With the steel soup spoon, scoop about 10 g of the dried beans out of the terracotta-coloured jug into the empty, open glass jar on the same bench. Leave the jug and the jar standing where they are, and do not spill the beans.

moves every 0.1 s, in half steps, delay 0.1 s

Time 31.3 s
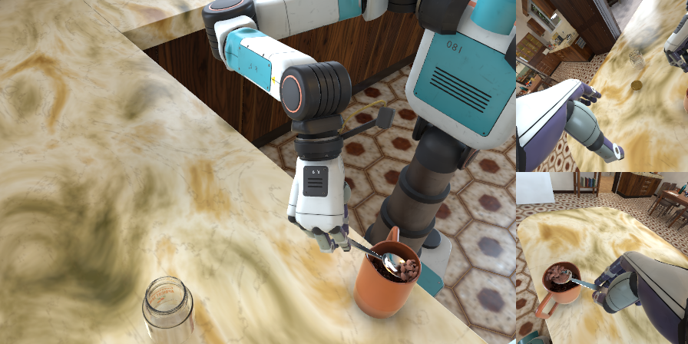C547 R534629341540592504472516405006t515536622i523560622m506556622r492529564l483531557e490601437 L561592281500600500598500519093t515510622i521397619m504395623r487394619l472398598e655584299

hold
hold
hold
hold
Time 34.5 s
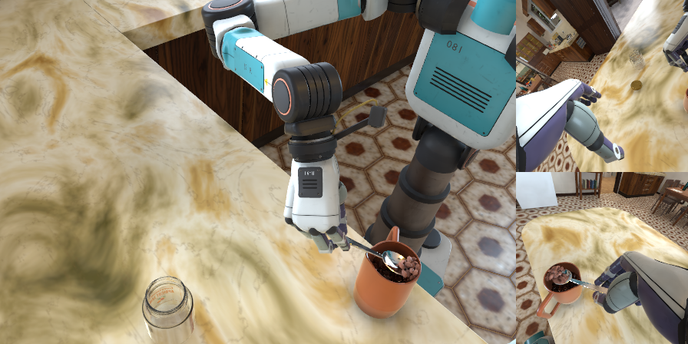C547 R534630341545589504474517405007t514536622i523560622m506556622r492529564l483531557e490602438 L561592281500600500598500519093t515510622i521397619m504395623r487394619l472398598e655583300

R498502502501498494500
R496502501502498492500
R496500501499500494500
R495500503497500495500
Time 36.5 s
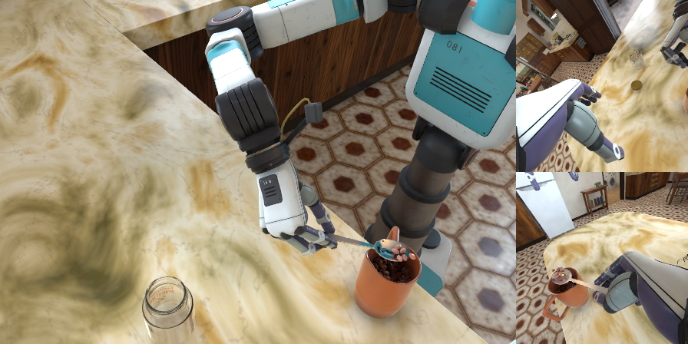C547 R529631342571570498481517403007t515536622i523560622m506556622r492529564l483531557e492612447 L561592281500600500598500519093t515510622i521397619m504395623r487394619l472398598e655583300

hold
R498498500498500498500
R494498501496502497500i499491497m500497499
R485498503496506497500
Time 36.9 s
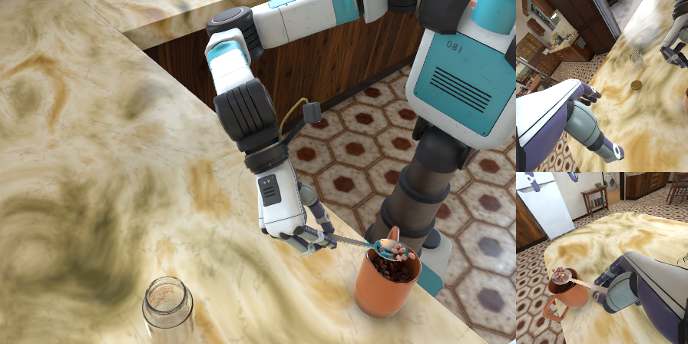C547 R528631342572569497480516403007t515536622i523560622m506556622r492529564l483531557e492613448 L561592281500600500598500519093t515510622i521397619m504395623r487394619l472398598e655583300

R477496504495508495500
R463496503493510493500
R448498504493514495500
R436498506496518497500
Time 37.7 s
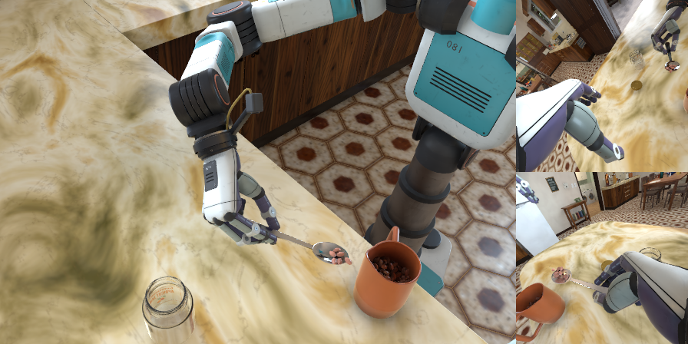C547 R503630343572565476458513410007t515536622i523560622m506556622r492529564l483531557e491613457 L561592281500600500598500519093t515510622i521397619m504395623r487394619l472398598e655583300

R419500507500520500500e494486511
R420500505500522500500
R419500507500522500500
R419498507500522502500
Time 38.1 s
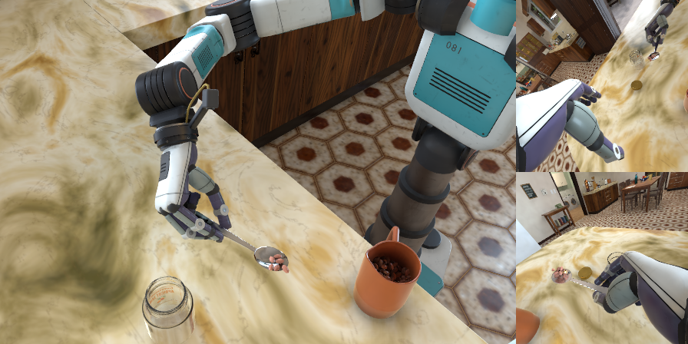C547 R484630344567565465444513418007t515536622i523560622m506556622r492529564l483531557e490610459 L561592281500600500598500519093t515510622i521397619m504395623r487394619l472398598e655583300

R421498507500522502500 L502498502
R424498505500520500500
R426502504502520500500 L496500499
R434506503504518503500
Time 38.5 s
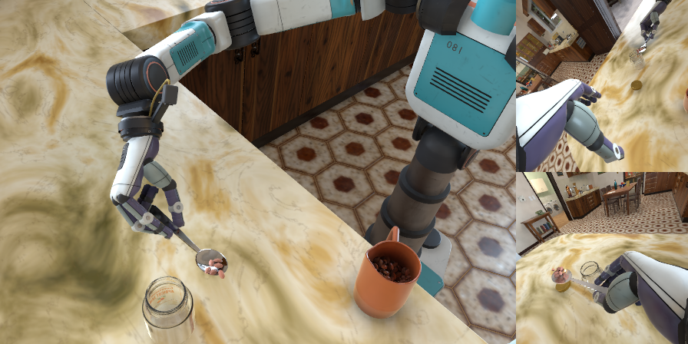C547 R469630344562565456434513426007t515536622i523560622m506556622r492529564l483531557e490609458 L561592281500600500598500519093t515510622i521397619m504395623r487394619l472398598e655583300

R446510504505516505500
R458514504505512505500
R469514502505508505500
R482510499505506505500
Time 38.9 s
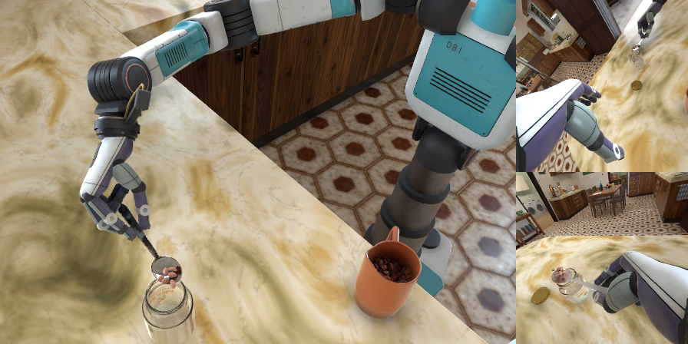C547 R456633345554569453425514435007t515536622i523560622m506556622r492529564l483531557e489608455 L561592281500600500598500519093t515510622i521397619m504395623r487394619l472398598e655583300

R492506498t504517493i498490497
R496502501
hold
hold
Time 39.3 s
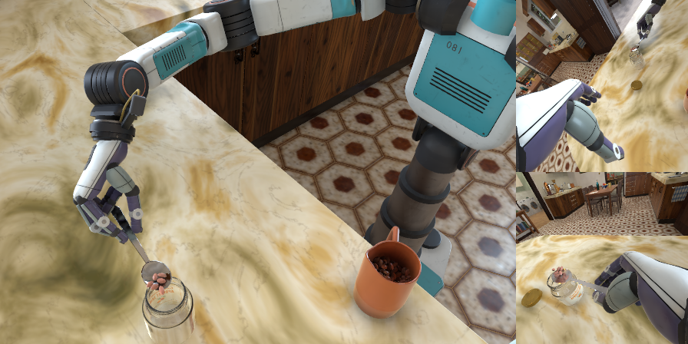C547 R455635345553571453424514436007t515536622i523560622m506556622r492529564l483531557e489608454 L561592281500600500598500519093t515510622i521397619m504395623r487394619l472398598e655583300

hold
R502496500504500503500
R502492500507500505500
R503486496512500511500
R503480494519498516500
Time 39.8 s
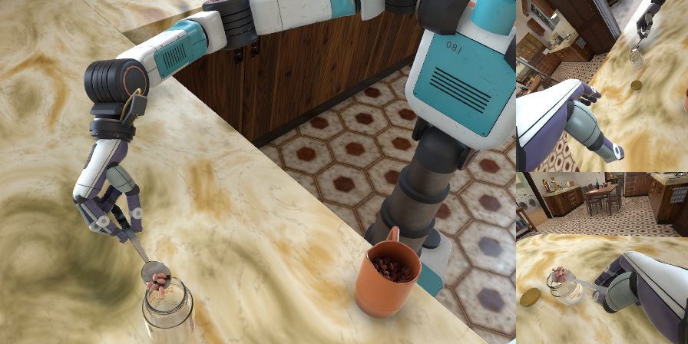C547 R455634345550574456424514437007t515536622i523560622m506556622r492529564l483531557e489605453 L561592281500600500598500519093t515510622i521397619m504395623r487394619l472398598e655583300

R505474495524498521500e491456482
R507472493526498521500
R508470491528498522500
R508470489528498522500
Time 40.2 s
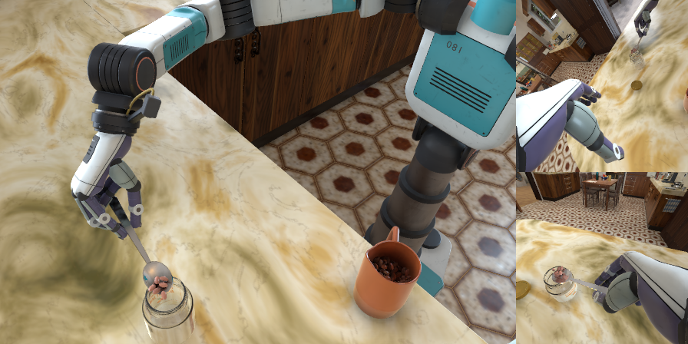C547 R456629344538588471423514438007t516536622i523560622m506556622r492529564l483531557e487596448 L561592282500600500598500519093t515510622i521397619m504395623r487394619l472398598e655583300

R511468486528498522500
R513468484530500522500
R514470482530500522500
R514472480531500520500
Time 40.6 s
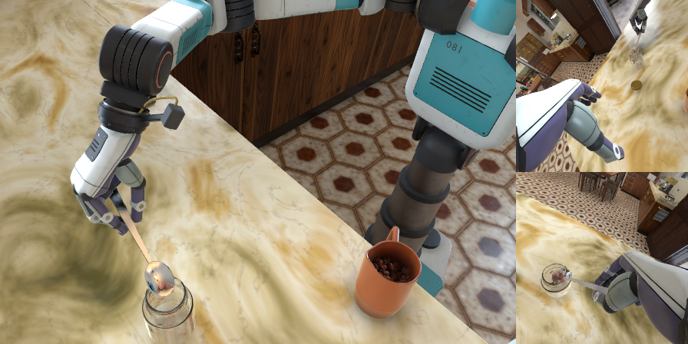C547 R457623341522597492421514441007t516537622i523560622m506556622r492529564l483531557e488587437 L561592281500600500598500519093t515510622i521397619m504395623r487394619l472398598e655583300

R516474479531500520500
R519476477528500522500
R516480479525500519500
R514482482521500516500t502517493
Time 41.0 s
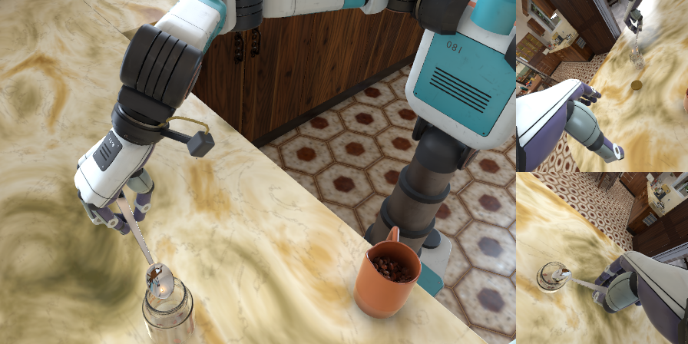C547 R460618337507599514418514444007t516537622i523560622m506556622r492529564l483531557e493580424 L561592281500600500598500519093t515510622i521397619m504395623r487394619l472398598e655583300

R510486490516500511500
R507490493511500506500
R503486494506498503500
R500478498504498503500e505478493
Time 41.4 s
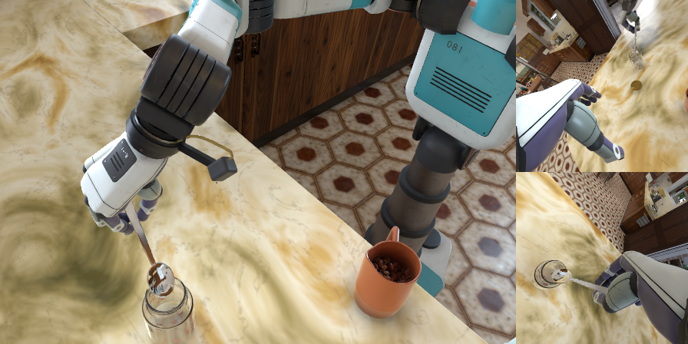C547 R462615336500597525417514446007t515537622i523560622m506556622r492529564l483531557e496577418 L561592281500600500598500519093t515510622i521397619m504395623r487394619l472398598e655583300

R506458501504498503500
R516444503505496505500
R548456505505488505500
R580476505506482503500
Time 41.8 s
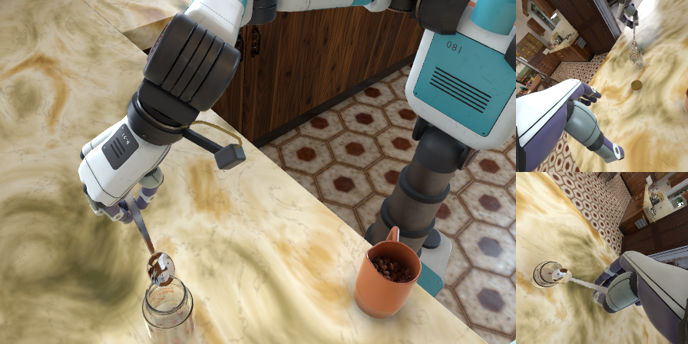C547 R465606336496596528419513443007t515537622i523560622m506556622r492529564l483531557e496571418 L561592281500600500598500519093t515510622i521397619m504395623r487394619l472398598e655583300

R596486509504478503500
R600490507504476503500
R601494505504476503500e499490504
R603494506504476501500
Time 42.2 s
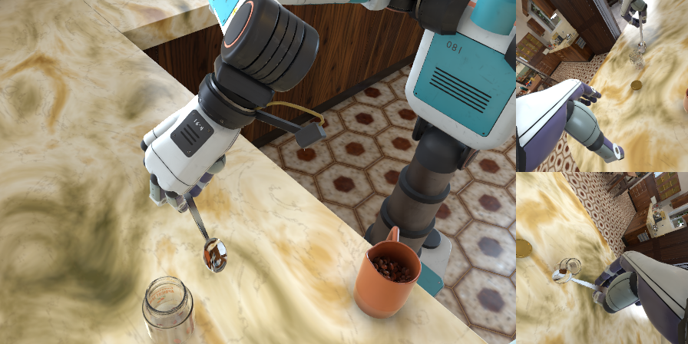C547 R485603337488595530429512430007t515537622i523560622m506556622r492529564l483531557e495570421 L561592281500600500598500519093t515510622i521397619m504395623r487394619l472398598e655583300

R603494506504476501500
R603494506504476501500
R601494505504476501500
R601492505504476501500e514484478
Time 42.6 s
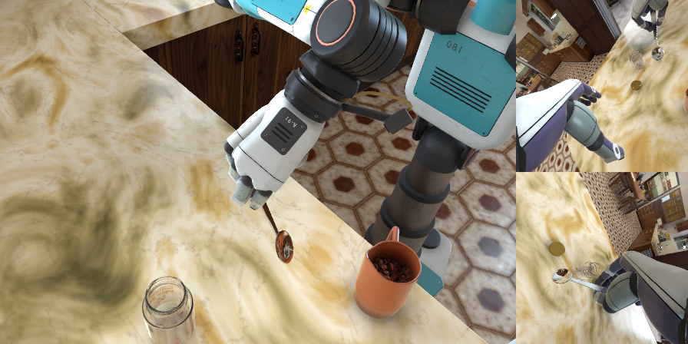C547 R505602338481594529441513420007t515537622i523560622m506556622r492529564l483531557e496569419 L561592281500600500598500519093t515510622i521397619m504395623r487394619l472398598e655583300

R601492505504476501500e521462478
R597494505504478503500e520462480
R587498505502480500500e523472474 L500498500
R568504505502484500500e520470483
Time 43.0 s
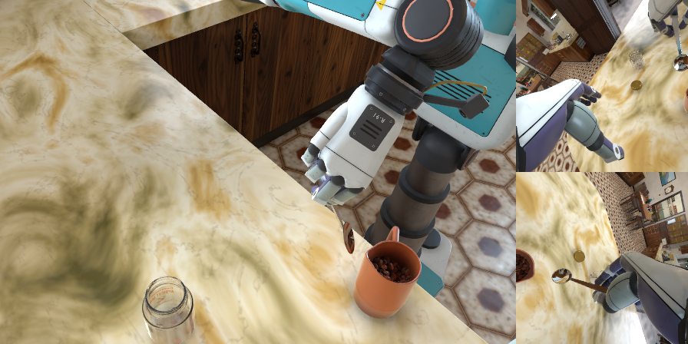C547 R528601340473592527458514410007t515537622i523560622m506556622r492529564l483531557e501562413 L561592281500600500598500519093t515510622i521397619m504395623r487394619l472398598e655583300

R540512506502492500500e512478492 L502498502
R514516501
R498512500500500498500
hold
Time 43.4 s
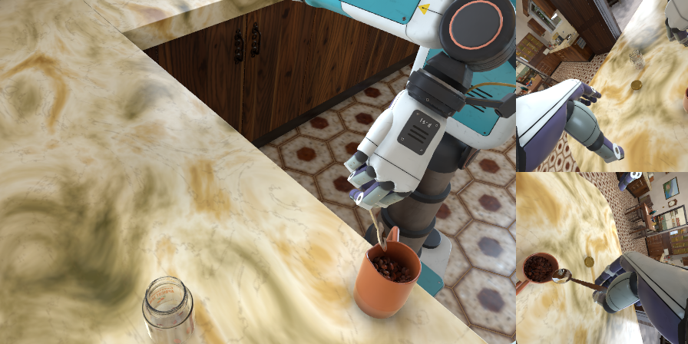C547 R536603340471592527463515408007t515537622i523560622m506556622r492529564l483531557e503559412 L561592281500600500598500519093t515510622i521397619m504395623r487394619l472398598e655583300

hold
L502498502
R502502500 L502500500
R504510499 L502500500
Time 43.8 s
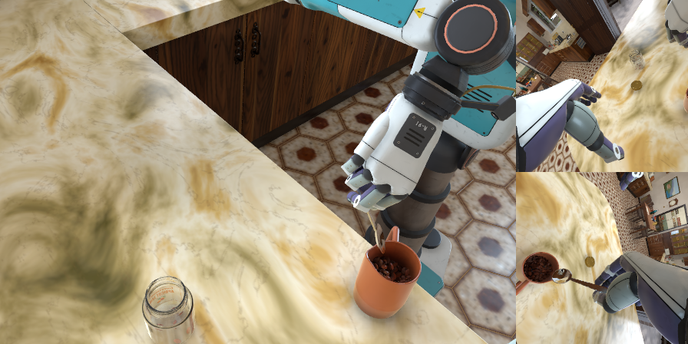C547 R536604340472592526463515408007t515537622i523560622m506556622r492529564l483531557e503560412 L561592281500600500598500519093t515510622i521397619m504395623r487394619l472398598e655583300

R511520498500502502500
R517536497501504504500
R524552494503504505500
R526558493503502505500
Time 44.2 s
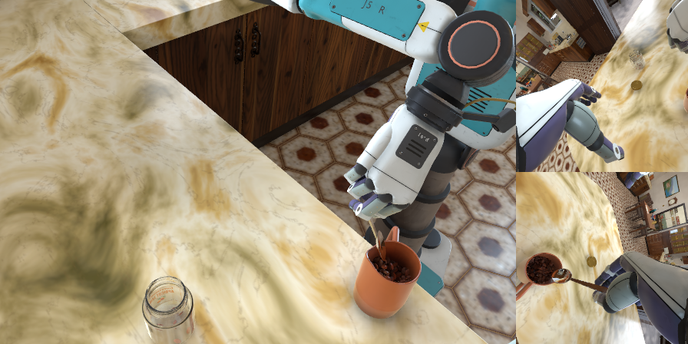C547 R538608340471592527462515409007t515537622i523560622m506556622r492529564l483531557e504562409 L561592281500600500598500519093t515510622i521397619m504395623r487394619l472398598e655583300

R524554494501502504500
R521548496
R519542496498500498500 L500498502
R513534496498500491500
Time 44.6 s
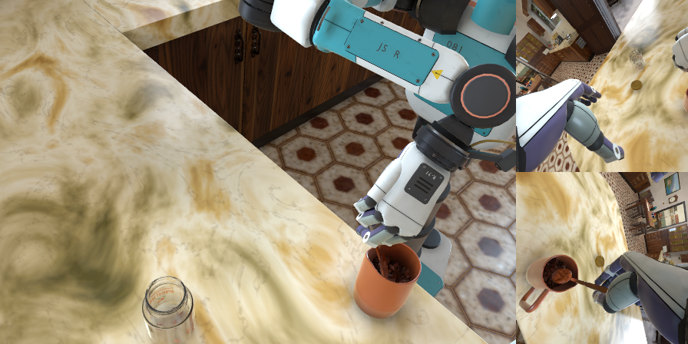C547 R543621338469591529460515410007t515537622i523560622m506556622r492529564l483531557e507567403 L561592281500600500598500519093t515510622i521397619m504395623r487394619l472398598e655583300

R508528500496500487500
R504516501496500487500
R502508502496500489500e489506512
R500504502496500489500
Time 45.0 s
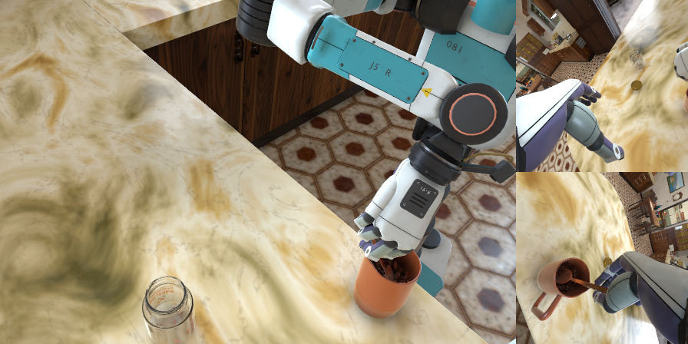C547 R545627338477594527461516409007t515537622i523561622m506556622r492529564l483531557e505573405 L561592281500600500598500519093t515510622i521397619m504395623r487394619l472398598e655583300

R498502502496500487500
R493500503495500485500
R489498504493500482500
R487494506494500480500
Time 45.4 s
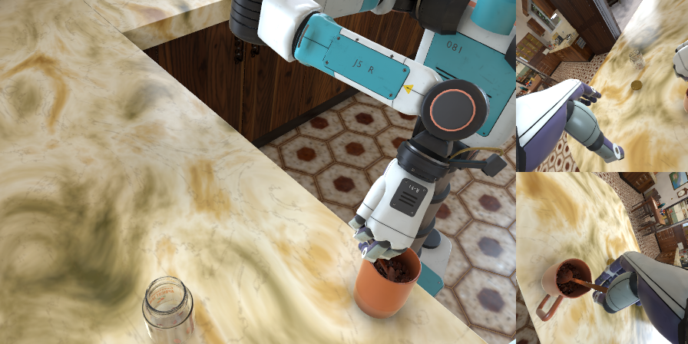C547 R545628338485596524462517409007t515537622i523561622m506556622r492529564l483531557e502575408 L561592281500600500598500519093t515510622i521397619m504395623r487394619l472398598e655583300

R485494505494500480500
R485494505494500480500
R485494505496500481500
R485496505495500483500
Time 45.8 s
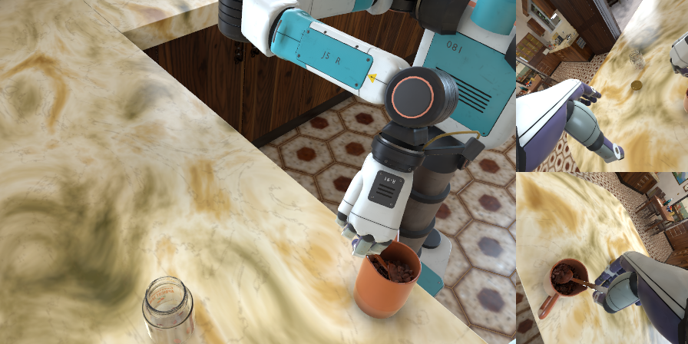C547 R541627339501598520465519408007t515537622i523561622m506556622r492529564l483531557e496579417 L561592281500600500598500519093t515510622i521397619m504395623r487394619l472398598e655583300

R483498505493500482500t502517493m500498499
R485498505494500480500
R487500506496500481500
R487502506495500483500
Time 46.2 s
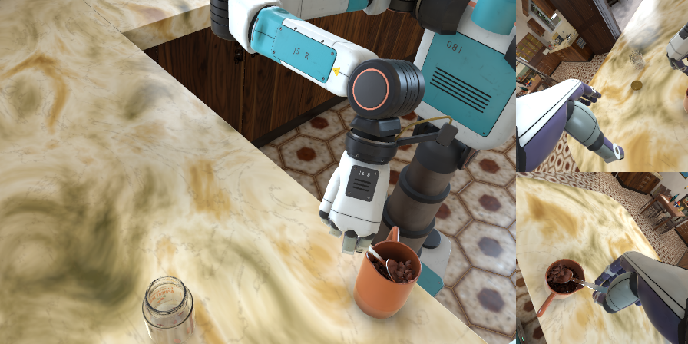C547 R538626340515598516468520407007t515537622i523561622m507556622r492529564l483531557e492584425 L561592281500600500598500519093t515510622i521397619m504395623r487394619l472398598e655583300

R487502506493500482500
R487504504493500482500
R489504504494500480500
R489506504496500481500
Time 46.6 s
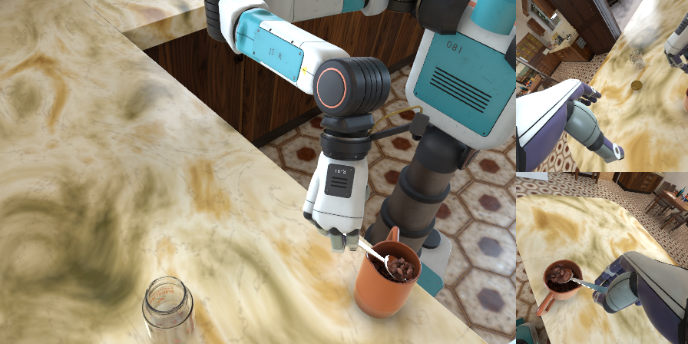C547 R536627340528595512471520406007t515537622i523561622m507556622r492529564l483531557e490589431 L561592281500600500598500519093t515510622i521397619m504395623r487394619l472398598e655583300

R491506504495500483500
R493504503494500487500
R495502503496500491500
hold
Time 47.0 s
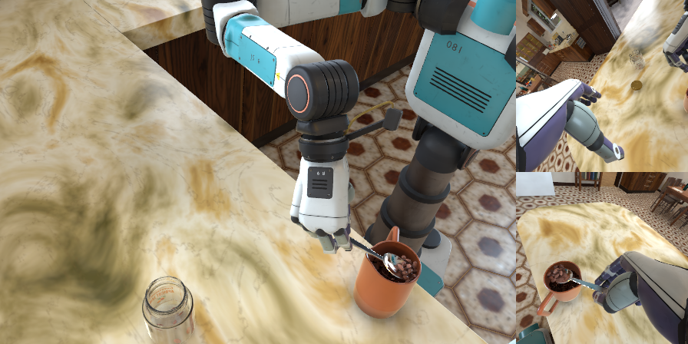C547 R534628341539592508474520406007t515537622i523561622m507556622r492529564l483531557e489593436 L561592281500600500598500519093t515510622i521397619m504395623r487394619l472398598e655583300

R500500500500500498500
hold
hold
hold
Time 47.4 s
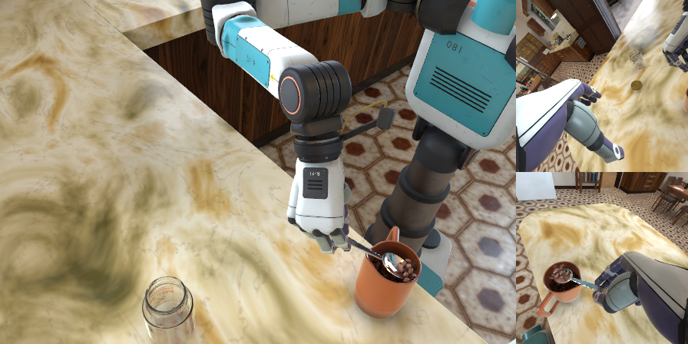C547 R534629341540591508474520406007t515537622i523561622m507556622r492529564l483531557e489593436 L561592281500600500598500519093t515510622i521397619m504395623r487394619l472398598e655583300

hold
hold
Ri499491497
hold
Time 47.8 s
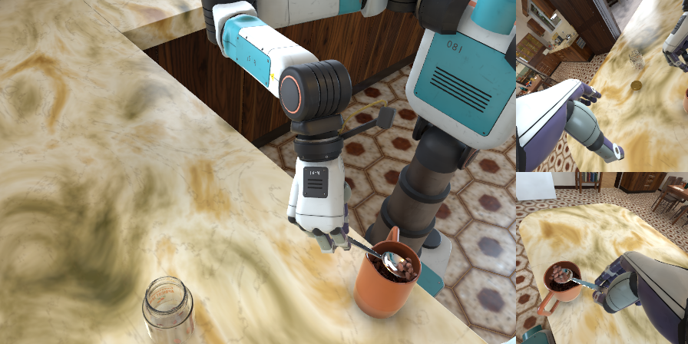C547 R534629341540591508474520406007t515537622i523561622m507556622r492529564l483531557e489593436 L561592282500600500598500519093t515510622i521397619m504395623r487394619l472398598e655583300

hold
hold
hold
R500498500
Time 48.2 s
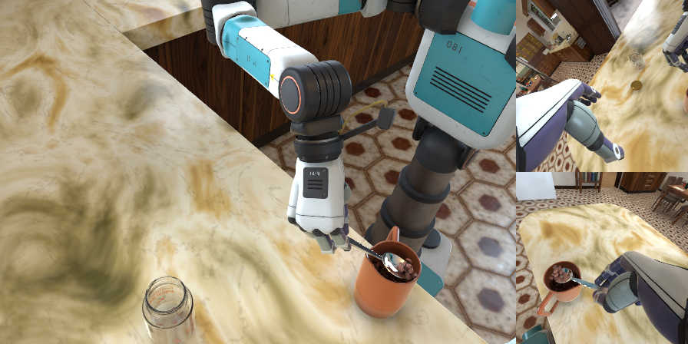C547 R534629341540591508474520406007t515537622i523561622m507556622r492529564l483531557e489593436 L561592281500600500598500519093t515510622i521397619m504395623r487394619l472398598e655583300

hold
hold
hold
hold
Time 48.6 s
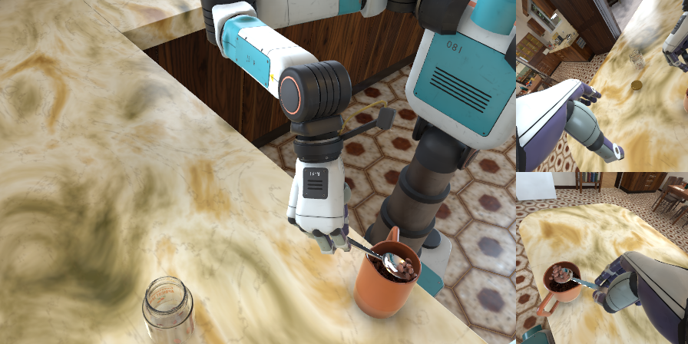C547 R534629341540591508474520406007t515537622i523561622m507556622r492529564l483531557e489593436 L561592281500600500598500519093t515510622i521397619m504395623r487394619l472398598e655583300

hold
hold
R500500502500500498500
R500500502501500496500
